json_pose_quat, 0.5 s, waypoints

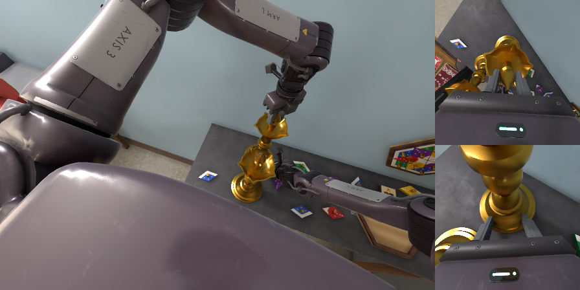R 515 -10 32, 44 47 -76, 73 -68 0, 60. L 547 24 307, 0 0 -100, 77 -64 0, 32. Base. Camera 114 28 817, 43 22 -88, 45 -89 0
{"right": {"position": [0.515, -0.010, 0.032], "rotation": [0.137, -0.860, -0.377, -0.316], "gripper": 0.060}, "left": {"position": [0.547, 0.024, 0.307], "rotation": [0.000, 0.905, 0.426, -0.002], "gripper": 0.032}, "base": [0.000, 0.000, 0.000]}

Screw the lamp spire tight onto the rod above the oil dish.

{"right": {"position": [0.514, -0.011, 0.027], "rotation": [0.135, -0.861, -0.378, -0.313]}, "left": {"position": [0.548, 0.025, 0.307], "rotation": [-0.001, 0.994, -0.108, -0.002], "gripper": 0.023}}
